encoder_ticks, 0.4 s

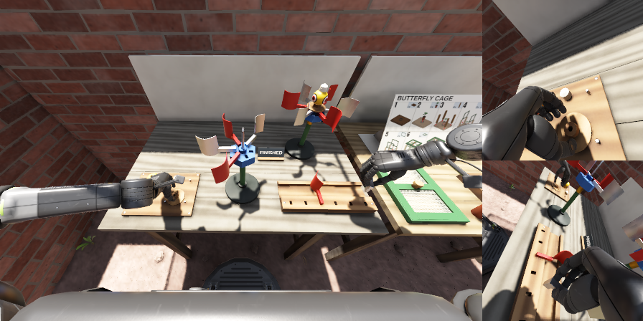R joints 58 89 -66 96 124 -68 -73, 356 -429 165, 0 0 -100, 33 95 -1, 6, tips 17 34 124, 25 56 125, 4 54 125, -12 53 121, -27 52 109. L joints 77 67 -112 129 23 -67 105, 379 269 55, 3 -8 -100, -94 -33 0, 46, tips 15 -16 124, 21 -77 125, 4 -77 126, -12 -78 122, -28 -80 109. Torso joints 379. Base. Head 0 50. Camera 68 -1 617, 64 0 -77, 0 -100 0
2713,3057,1292,3142,3454,1275,1217,6,17,34,124,25,56,125,4,54,125,-12,53,121,-27,52,109,2925,2808,775,3515,2308,1284,3247,46,15,-16,124,21,-77,125,4,-77,126,-12,-78,122,-28,-80,109,379,0,0,2048,2048,2616

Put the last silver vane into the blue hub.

2712,3089,1331,3444,3136,1489,1912,0,19,67,108,19,36,116,5,47,120,-12,48,119,-26,51,109,2925,2808,775,3514,2308,1284,3247,46,15,-16,124,21,-78,125,3,-77,125,-12,-78,122,-28,-80,109,379,0,0,2048,2048,2615
